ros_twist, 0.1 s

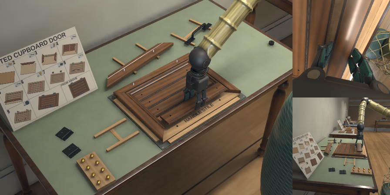R 589 -153 63, 0 0 -100, -97 24 0, 56. Base. Camera -38 1002 1361, 43 -56 -70, -79 -62 1

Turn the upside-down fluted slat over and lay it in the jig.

twist: {linear: {x: -0.006, y: -0.007, z: -0.024}, angular: {x: -0.06, y: 0.01, z: 0.00}}
gripper: {position: 0.044}
cmd_vel: {linear: {x: 0.000, y: 0.000}, angular: {z: 0.00}}
